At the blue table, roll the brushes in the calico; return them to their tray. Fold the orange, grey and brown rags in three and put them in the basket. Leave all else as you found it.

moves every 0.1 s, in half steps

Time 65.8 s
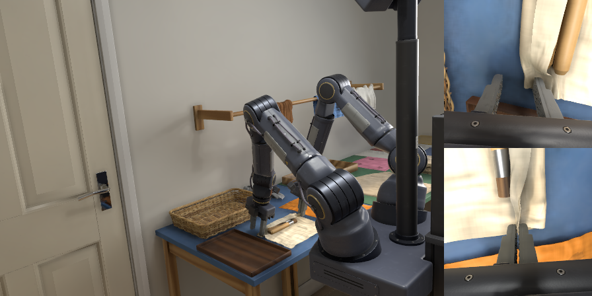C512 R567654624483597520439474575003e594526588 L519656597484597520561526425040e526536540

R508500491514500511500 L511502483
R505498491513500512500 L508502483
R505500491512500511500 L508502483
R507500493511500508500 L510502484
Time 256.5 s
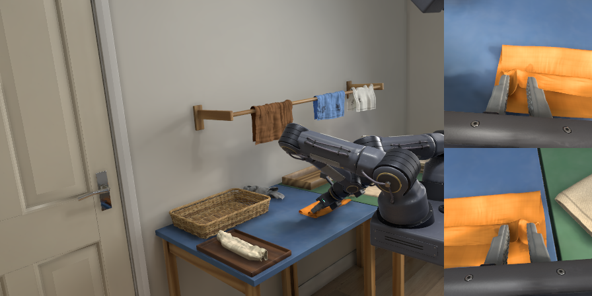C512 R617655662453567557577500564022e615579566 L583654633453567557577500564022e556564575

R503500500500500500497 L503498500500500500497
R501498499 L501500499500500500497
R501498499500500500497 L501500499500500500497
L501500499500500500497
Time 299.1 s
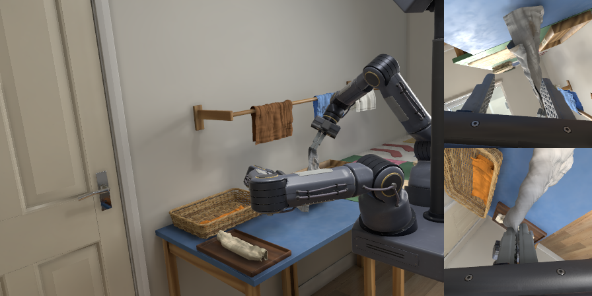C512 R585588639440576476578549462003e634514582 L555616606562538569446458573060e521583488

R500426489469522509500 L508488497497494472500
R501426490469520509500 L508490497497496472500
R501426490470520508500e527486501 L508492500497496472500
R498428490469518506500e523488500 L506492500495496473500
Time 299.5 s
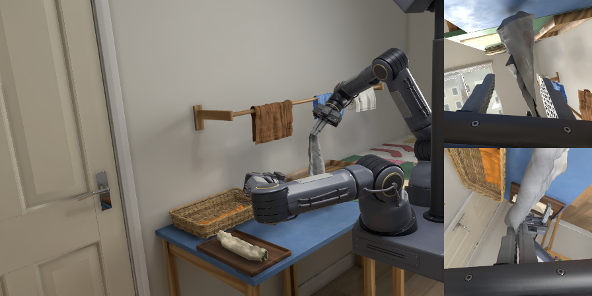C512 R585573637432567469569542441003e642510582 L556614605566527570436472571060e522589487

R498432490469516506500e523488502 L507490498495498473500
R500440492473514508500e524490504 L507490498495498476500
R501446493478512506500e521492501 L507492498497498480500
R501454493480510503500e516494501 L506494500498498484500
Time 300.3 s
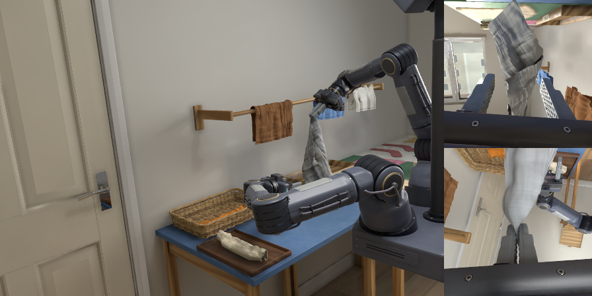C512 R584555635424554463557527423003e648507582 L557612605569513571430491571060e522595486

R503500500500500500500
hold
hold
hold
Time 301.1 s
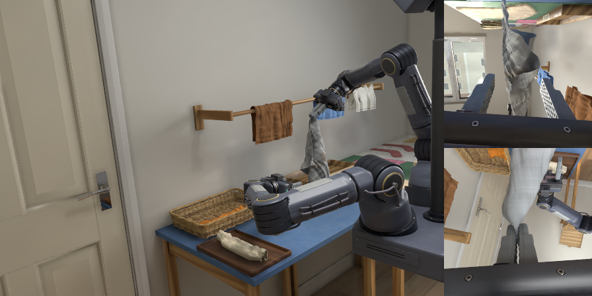C512 R584555635424554463557527423003e648507582 L557612605570513571430491571060e522595486

hold
hold
hold
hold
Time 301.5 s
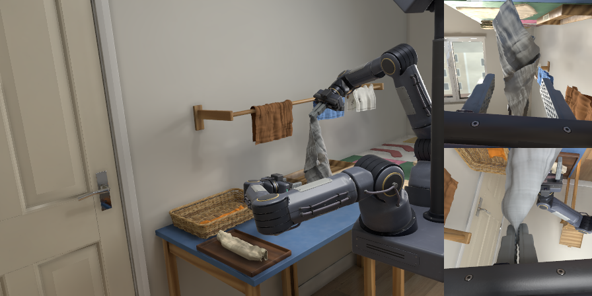C512 R584555635424554463557527423003e648507582 L557612605570513571430491571060e522595486

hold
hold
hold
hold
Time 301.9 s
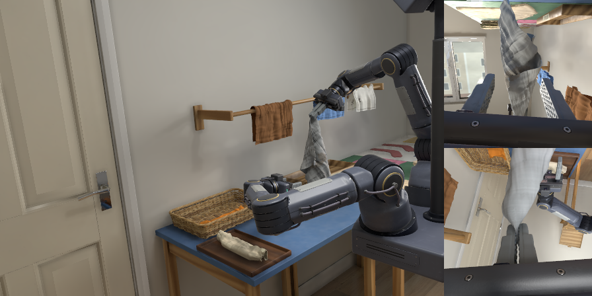C512 R584555635424554463557527423003e648507582 L557612605570513571430491571060e522595486

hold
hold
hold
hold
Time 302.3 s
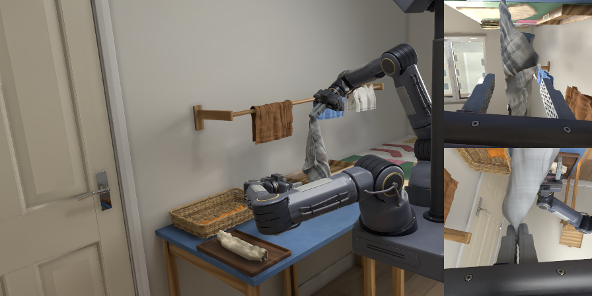C512 R584555635424554463557527423003e648507582 L557612605570513571430491571060e522595486

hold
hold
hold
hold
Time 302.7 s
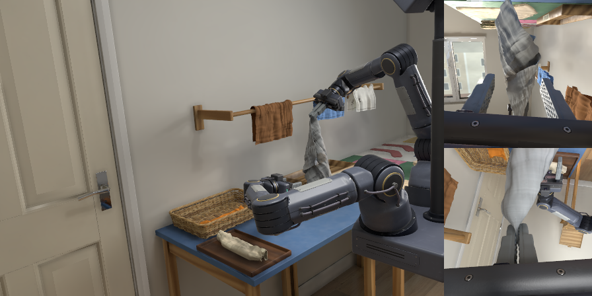C512 R584555635424554463557527423003e648507582 L557612605570513571430491571060e522595486

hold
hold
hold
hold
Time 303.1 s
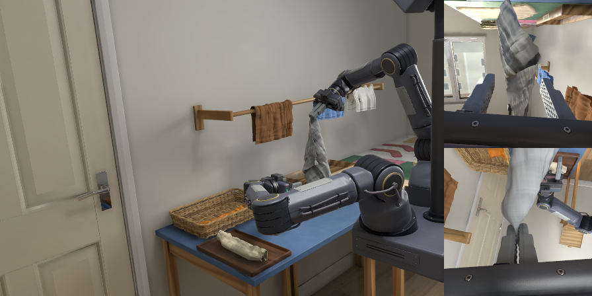C512 R584555635424554463557527423003e648507582 L557612605570513571430491571060e522595486

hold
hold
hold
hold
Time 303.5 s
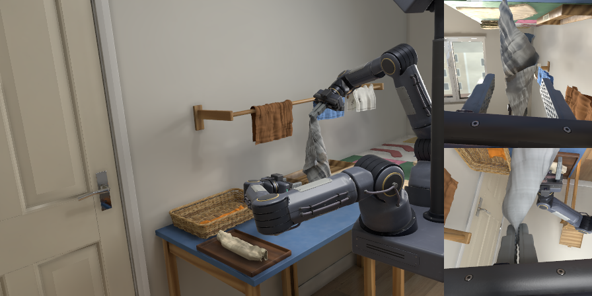C512 R584555635424554463557527423003e648507582 L557612605570513571430491571060e522595486

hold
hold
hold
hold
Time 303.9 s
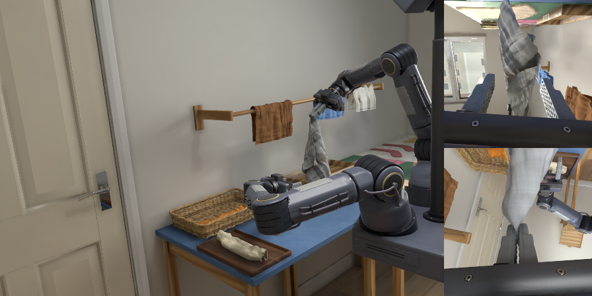C512 R584555635424554463557527423003e648507582 L557612605570513571430491571060e522595486

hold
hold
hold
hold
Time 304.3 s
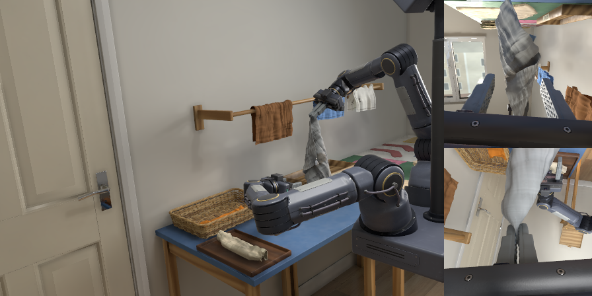C512 R584555635424554463557527423003e648507582 L557612605570513571430491571060e522595486

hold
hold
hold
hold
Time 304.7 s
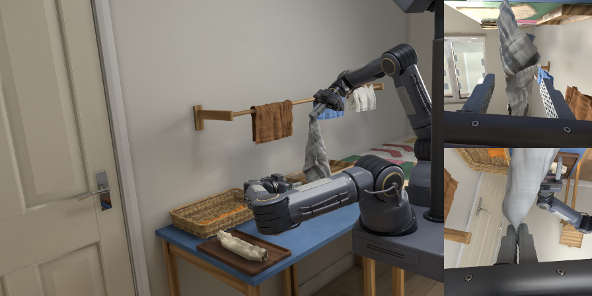C512 R584555635424554463557527423003e648507582 L557612605570513571430491571060e522595486

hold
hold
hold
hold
L521478507498504496476e496500513
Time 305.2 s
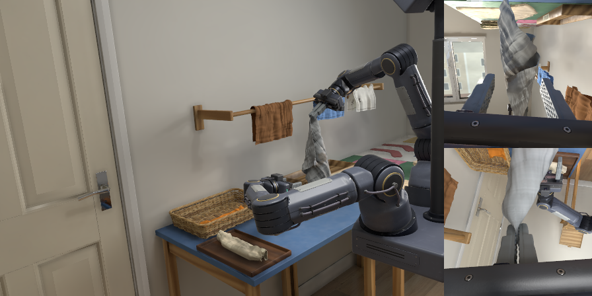C512 R584555635424554463557527423003e648507582 L557612605570513571430491571060e522595486

L541458515498508490500
L554450521498508487500
L556454526498508487500
L556464531500506489500
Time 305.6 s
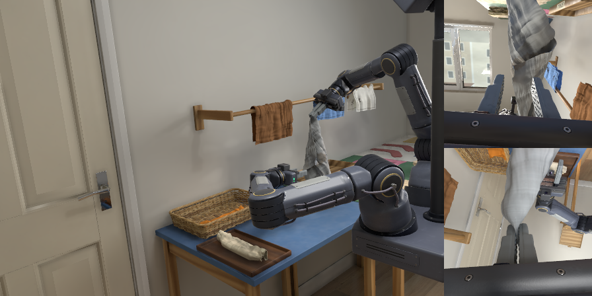C512 R584555635424554463557527423003e648507582 L568603610575507566434498575036e520593492

L556474534503506491500
L552484533501504493500
L544488529e495512540
L527494518500500497500e498508526
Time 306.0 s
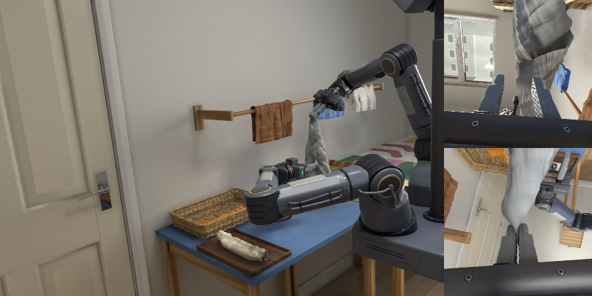C512 R584555635424554463557527423003e648507582 L577600617577504564436500577036e519594501

Le500508508
hold
L501498499
L504498501
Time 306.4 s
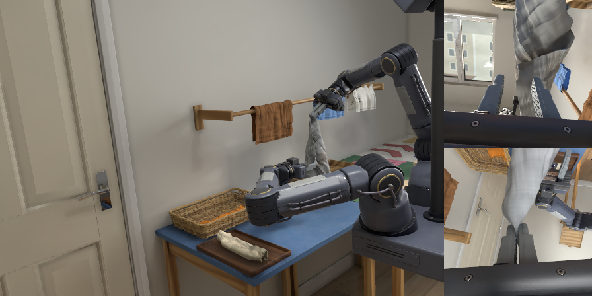C512 R584555635424554463557527423003e648507582 L577600617576503564436501576036e519595502

L510498507
L517500511
L523500516
L526500519
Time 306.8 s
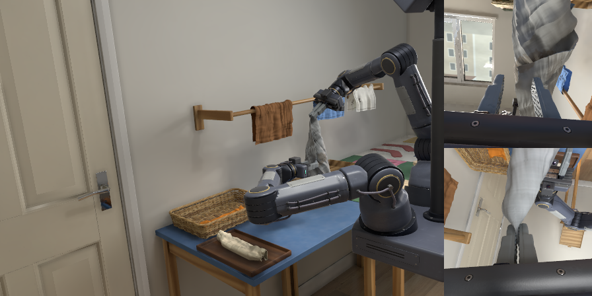C512 R584555635424554463557527423003e648507582 L581600620577503564436501577036e518595505

L527498521
L526498519
L522498515
L517500511
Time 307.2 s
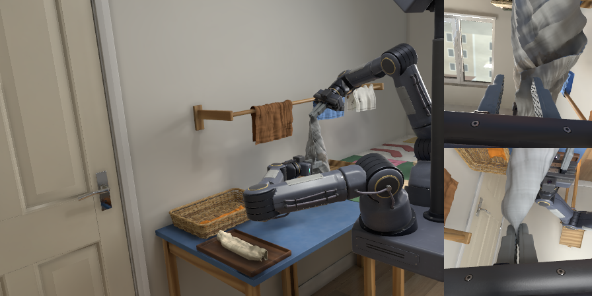C512 R584555635424554463557527423003e648507582 L585600624577503564436501577036e518595511

L510500507
hold
hold
hold
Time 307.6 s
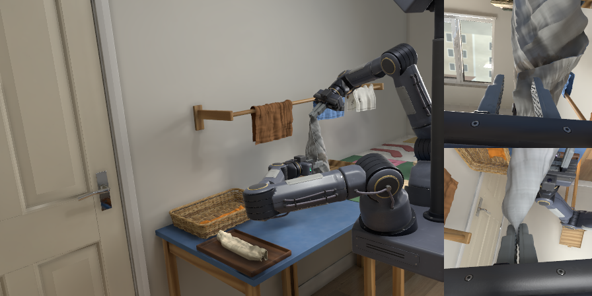C512 R584555635424554463557527423003e648507582 L586600624577503564436501577036e518595512

hold
hold
L503498500500500500497
hold
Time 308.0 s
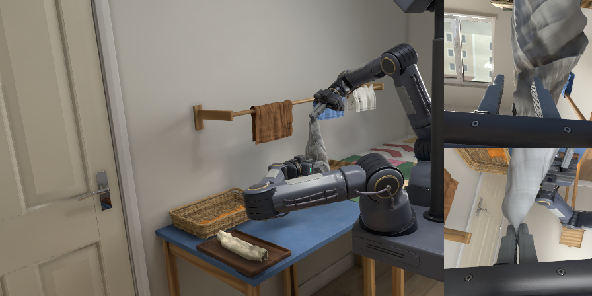C512 R584555635424554463557527423003e648507582 L586600625577503564436501577034e518595512

L503498500500500500497
L501500499501500501497
hold
L501498499500500500497
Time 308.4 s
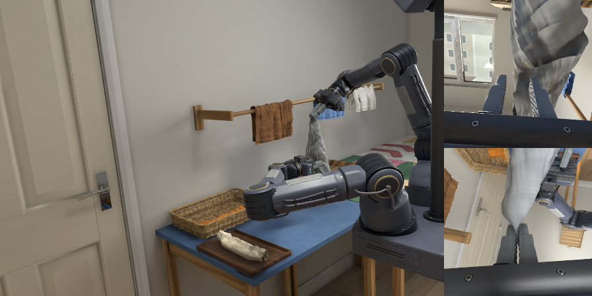C512 R584555635424554463557527423003e648507582 L586600624576503564436500577026e518595512

hold
L504498498500500500497
hold
L503500500500500500497
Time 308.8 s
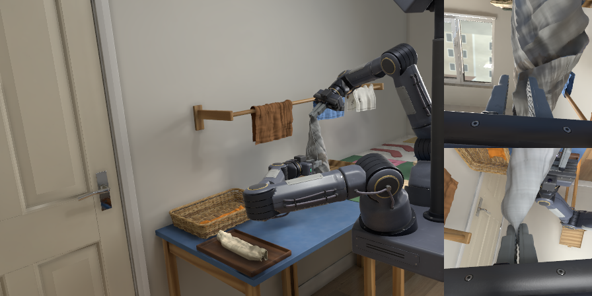C512 R584555635424554463557527423003e648507582 L586600624576503564436500576020e518595512

hold
L501498499500500500497
hold
L501498499500500500497
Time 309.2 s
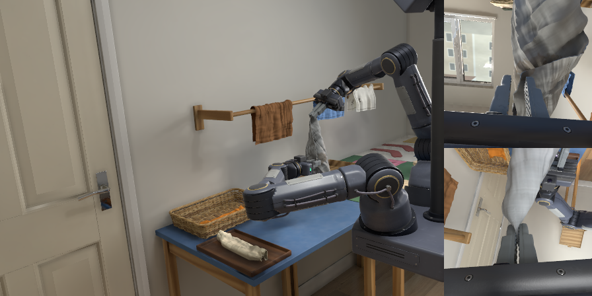C512 R584555635424554463557527423003e648507582 L586600624576503564436501576014e518595512

L503500500
L503500500500500500497
hold
L501498499499500501497
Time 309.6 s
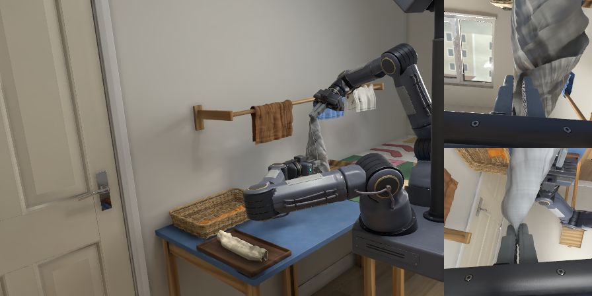C512 R584555635424554463557527423003e648507582 L586600624576503564436501577007e518596512

hold
L503498500500500500497
hold
hold
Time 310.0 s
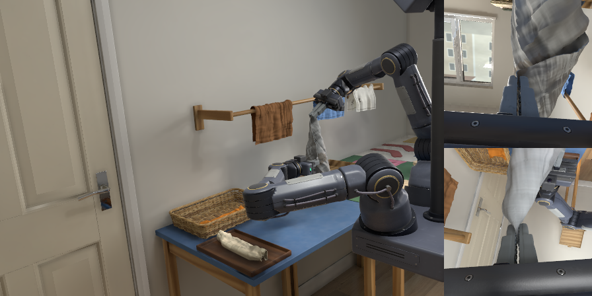C512 R584555635424554463557527423003e648507582 L586600625576503564436501576002e518595512

hold
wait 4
R517506511494500503500 L494488494496500510500
R533512520487498505500 L486476489491498519500
R546518530483496506500 L479466488484496526500
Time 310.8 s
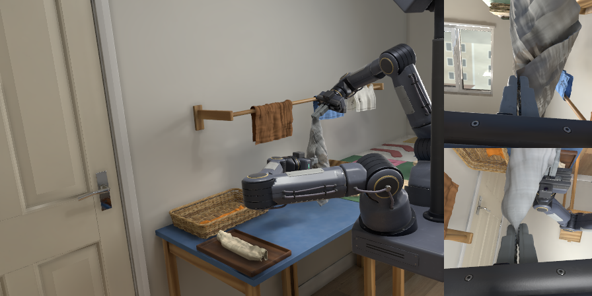C512 R588557638424550459557524422003e649507586 L583597623575513565435499576002e517587511

R549524533482496505500 L477464486482496527500e510376484
R549530533482496507500e523506572 L477462489482496530500e520374488
R546536530483498509500e538506576 L479460491481496529500e530376495
R544548529483498509500e534512577 L483456495479498530500
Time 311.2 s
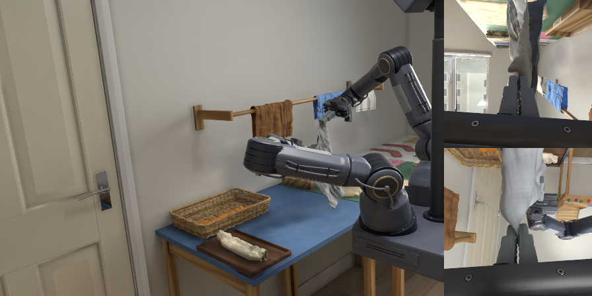C512 R597564644422540452558517420003e653508600 L578589621568537563433496574002e521561508

R540562527483498509500e520524580 L483452495479498530500
R533570523485498510500e512530580 L483452498479498530500
R527574518485500510500e506536578 L486452497479496530500
R514578505485498510500e495542572 L493454502479496530500
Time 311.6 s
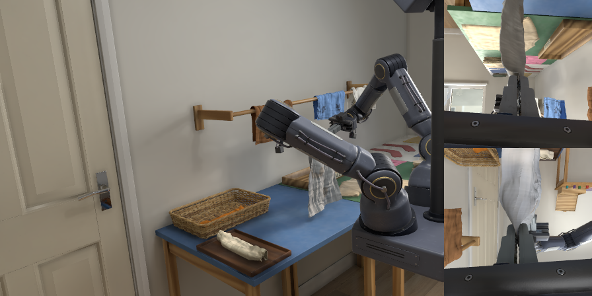C512 R603579649420528447558512419003e656514617 L575579621556560557433493574002e533537509

R501576496485498510500e490546568 L497458506479498527500
R490578487485498510500e486550564 L503456511479498527500
R485576483486498509500e490552560 L507460515482498524500
R480570475489496509500e483550550 L510466513486498520500
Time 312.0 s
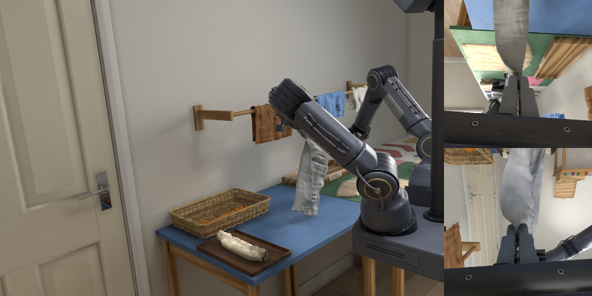C512 R601595646420516442559507420003e654523630 L576571624543576548433491574002e543525516

R475558474490498507500 L507474510489498514500
R468552470492498506500 L506478508493498510500
R464550465493498504500 L507480507496500507500
R465540467494498503500 L506484506497500506500
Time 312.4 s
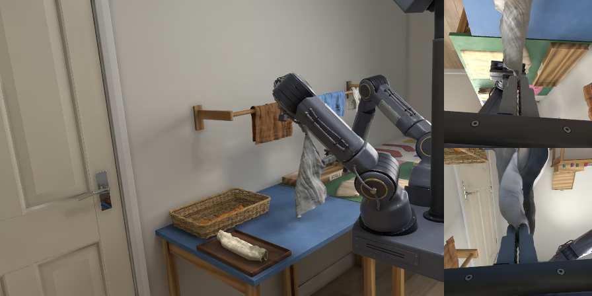C512 R594606640420508440560505420003e648532636 L577567626537582544434490574002e547522521

R472528471497498500500 L506488503497500503500
R485518483
hold
R503502500501500499500 L499494499
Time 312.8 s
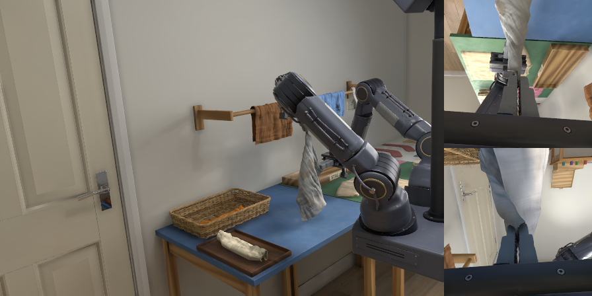C512 R591609637421507439561505421003e645535637 L577567626537583543434491574002e547521523

hold
R503502500 L500494497
hold
hold
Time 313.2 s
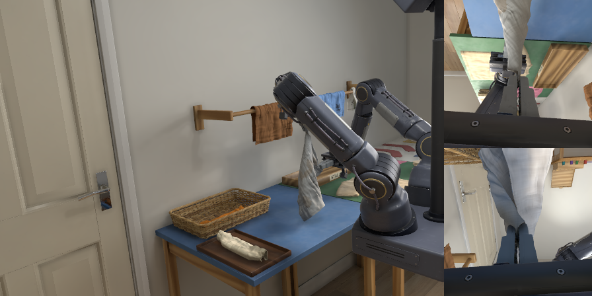C512 R591609637421507439561505421003e645535637 L577567626537582543434491574002e547521523

hold
hold
hold
hold
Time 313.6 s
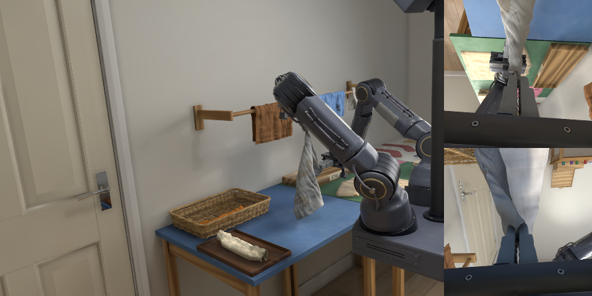C512 R590609637421507439561505421003e645535637 L577567626537582543434491574002e547521523

hold
R503502500501500499537
hold
hold
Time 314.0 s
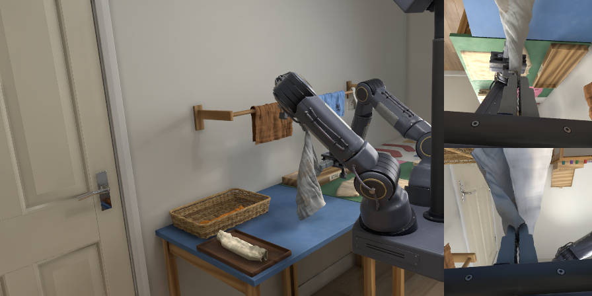C512 R590609637421507439561505421008e645536637 L577566626537582543434490574002e547521523

hold
hold
R501498499
hold
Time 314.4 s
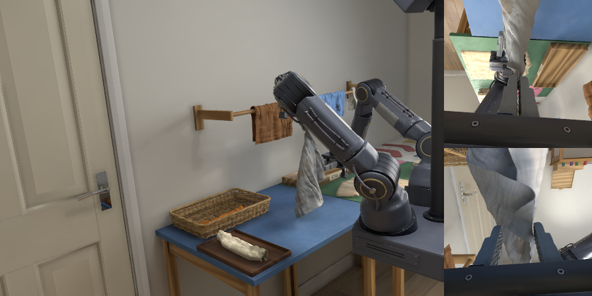C512 R591609637421507439561505421040e645536637 L577566626537582543434490574002e547521523

R501500499
R503502500
R511512505
R523526514
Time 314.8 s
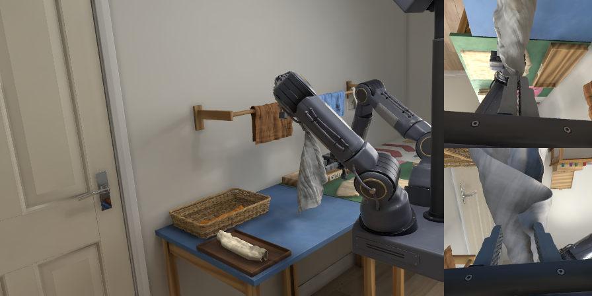C512 R592611638421508439561505421040e645536638 L577566626537582543434490574002e547521523

R529536519
R530538521e516534532
R523532516e519530529
R519526512
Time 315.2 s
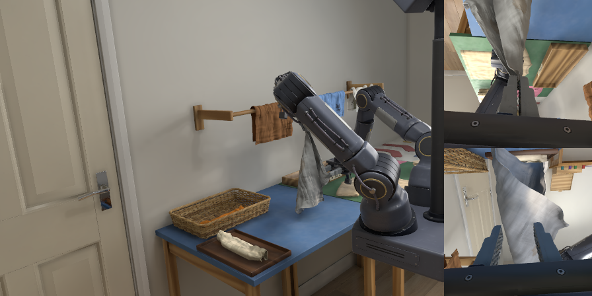C512 R597619643421507439561505421040e648543644 L577566626537582543434490574002e547521523

R511518505
R506506503
hold
hold
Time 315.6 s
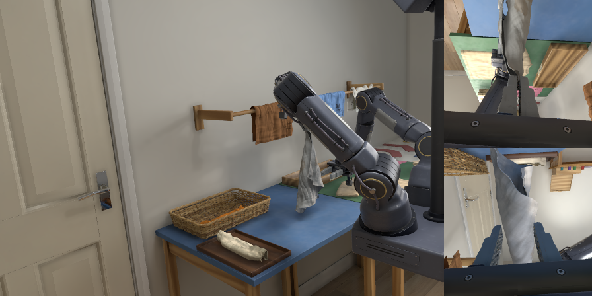C512 R598620643421507439561505421040e648545645 L577566626537582543434490574002e547521523

hold
hold
hold
hold
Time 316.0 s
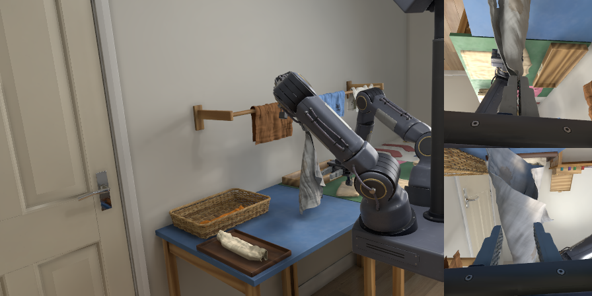C512 R598620643421507439561505421040e648545645 L577566626537582543434490574002e547521523

hold
hold
R500500497
hold
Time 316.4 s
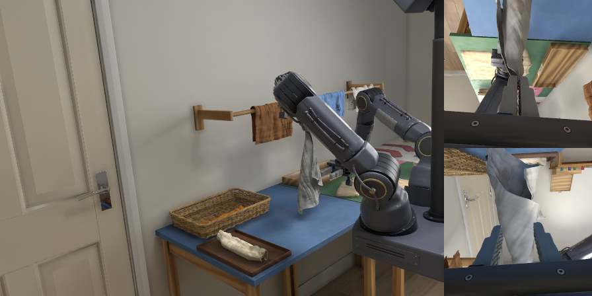C512 R598620643421507439561505421040e648545645 L577566626537582543434490574002e547521523

hold
hold
hold
hold
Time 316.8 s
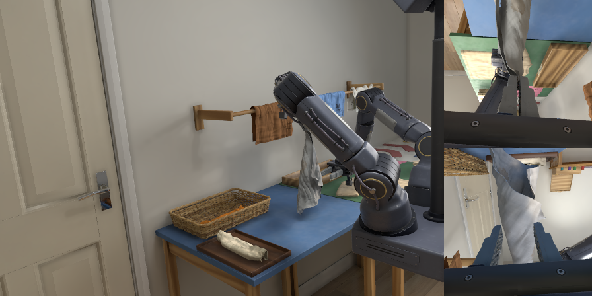C512 R598620643421507439561505421040e648545645 L577566626537582543434490574002e547521523

hold
hold
hold
hold
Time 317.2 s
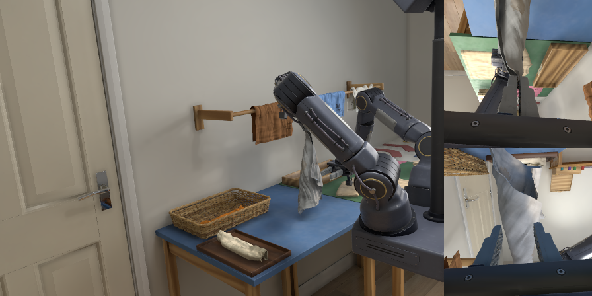C512 R598620643421507439561505421040e648545645 L577566626537582543434490574002e547521523

hold
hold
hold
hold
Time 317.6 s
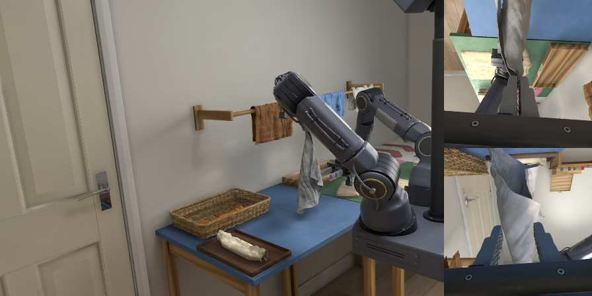C512 R598620643421507439561505421040e648545645 L577566626537582543434490574002e547521523

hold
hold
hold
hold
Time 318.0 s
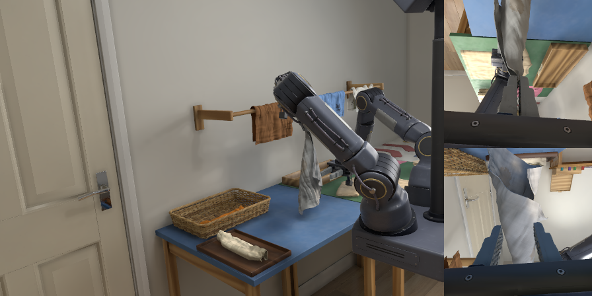C512 R598620643421507439561505421040e648545645 L577566626537582543434490574002e547521523

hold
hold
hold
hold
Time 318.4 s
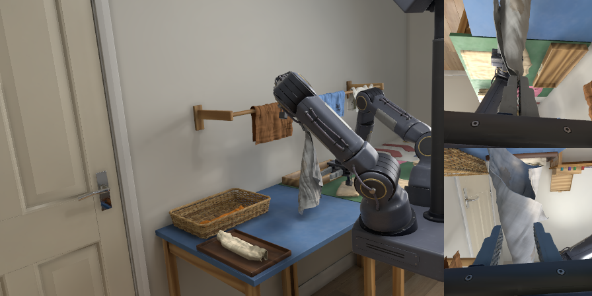C512 R598620643421507439561505421040e648545645 L577566626537582543434490574002e547521523

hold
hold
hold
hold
